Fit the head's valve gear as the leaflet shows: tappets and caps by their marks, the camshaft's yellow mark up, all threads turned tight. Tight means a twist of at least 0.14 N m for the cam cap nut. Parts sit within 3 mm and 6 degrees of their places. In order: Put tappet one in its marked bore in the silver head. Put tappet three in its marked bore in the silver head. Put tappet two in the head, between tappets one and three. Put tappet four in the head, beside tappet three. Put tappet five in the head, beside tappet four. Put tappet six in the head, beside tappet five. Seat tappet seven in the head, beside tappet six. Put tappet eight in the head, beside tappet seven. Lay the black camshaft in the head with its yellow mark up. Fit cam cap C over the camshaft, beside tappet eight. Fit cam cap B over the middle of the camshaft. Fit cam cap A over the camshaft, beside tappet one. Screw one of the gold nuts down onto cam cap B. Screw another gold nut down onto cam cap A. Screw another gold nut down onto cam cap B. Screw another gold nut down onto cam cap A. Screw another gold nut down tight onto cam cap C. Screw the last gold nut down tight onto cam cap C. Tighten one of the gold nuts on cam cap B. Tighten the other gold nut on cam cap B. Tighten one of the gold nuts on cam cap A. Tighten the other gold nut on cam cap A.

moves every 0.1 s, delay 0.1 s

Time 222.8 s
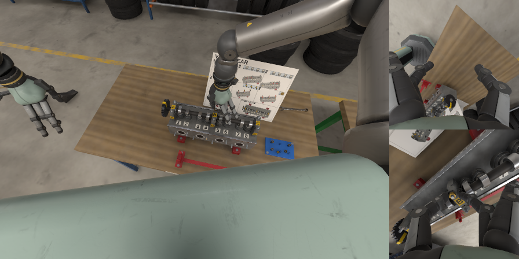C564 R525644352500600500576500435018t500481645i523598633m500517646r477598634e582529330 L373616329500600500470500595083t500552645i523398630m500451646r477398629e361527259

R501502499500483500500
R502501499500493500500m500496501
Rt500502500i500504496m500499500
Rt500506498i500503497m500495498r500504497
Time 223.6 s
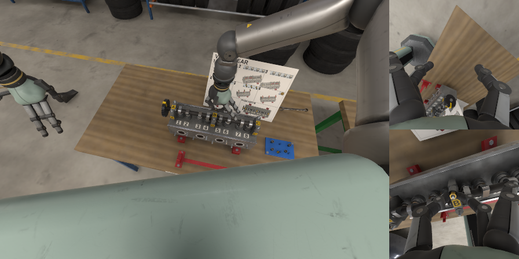C564 R525645352501600500587499451010t500483645i523595635m500512646r477597634e583532330 L373616329500600500470500595083t500552645i523398630m500451646r477398629e361527259

R502500499501548500500i500501499m500492497r500500499
R502500499501551500500t500508497i500501499m500491497r500501499
R502500499500551500500t500509496i500501499m500490496r500501499
R502501499500552500500t500510496i500501500m500489496r500501499
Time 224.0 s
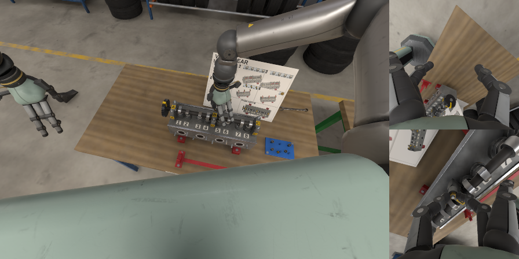C564 R525645352500600500543500410009t500484645i523592638m500511645r477591638e585536330 L373616329500600500470500595083t500552645i523398630m500451646r477398629e361527259

R502500499500551500500t500511496i500501499m500488496r500501499e499505501
R501500499501552500500t500511496i500501500m500487495r500501499
R501501499501551500500i500498501r500501499
R501501499500551500500t500511496i500496503r500502499e501510500
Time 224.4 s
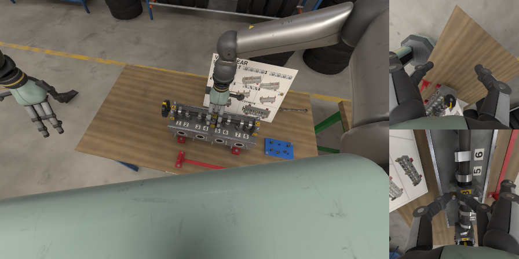C564 R525646352500600500468500405008t500485645i523591638m500511646r477588641e587541330 L373617329500600500470500595083t500552645i523398630m500451646r477398629e361528259

R501501499500551500500i500498501
R502500499501552499500
R502501499501551500500
R502501499500551500500e500504500
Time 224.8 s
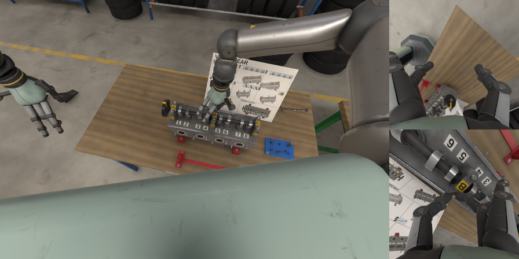C564 R525645352501600500411500455008t500485645i523586642m500511646r477588640e588544330 L373616329500600500470500595083t500552645i523398630m500451646r477398629e361528259

R502501499500551500500
R502501500500551499500e496497501 Le501501503
R502501499501544499500t500504498i500502499m500492497e497494502
R502501499501531500500t500499500i500501500m500499500
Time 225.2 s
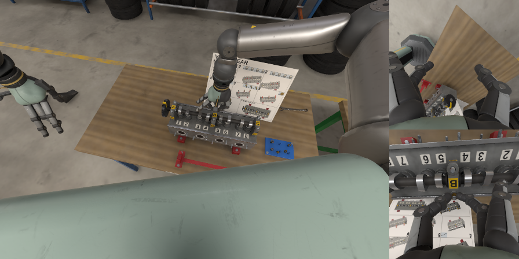C564 R525645352500600500404500529007t500486645i523585643m500512646r477589640e588545330 L373616329500600500470500595083t500552645i523398630m500451646r477398629e361528259

R503501499500517500500m500500499
R503501499500507500500t500499500m500500499
Rt500499500m500500499
Rt500498500
